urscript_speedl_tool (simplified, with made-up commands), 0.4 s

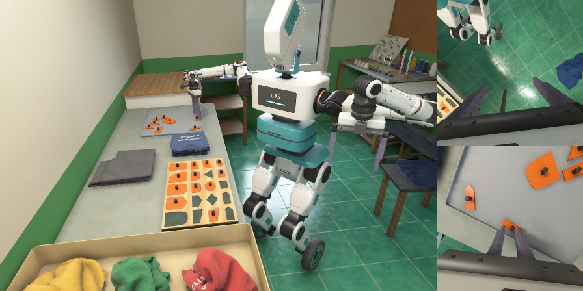R -182 694 1836, 0 100 -1, -44 1 90, 27. L 427 514 833, 0 100 0, 92 0 -40, 128. Base. Camera 1529, -2 46 89, 100 4 0

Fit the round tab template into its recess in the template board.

right: speedl(in_tool([-0.010, 0.015, 0.019, 0.00, 0.00, 0.00]), a=5)
right: rq_move(202)
left: speedl(in_tool([0.000, 0.000, 0.000, 0.00, 0.00, 0.00]), a=5)
left: rq_move(0)
set_base([0.000, 0.000, 0.000])
